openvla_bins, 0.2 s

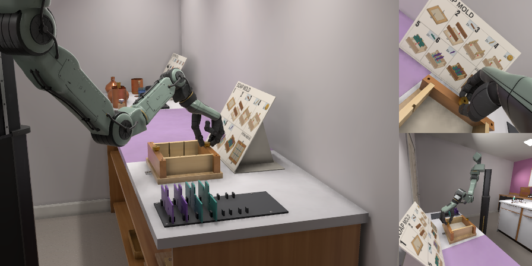R 26 29 1812, 2 97 24, 96 -8 26, 16, tips 17 38 148, 31 72 150, 8 75 150, -14 52 67. Base. Camera 559, -1 -97 -24

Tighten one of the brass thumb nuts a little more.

128 128 128 128 144 132 1 128 128 128 128 127 128 128 128 128 128 128 128 128 128 128
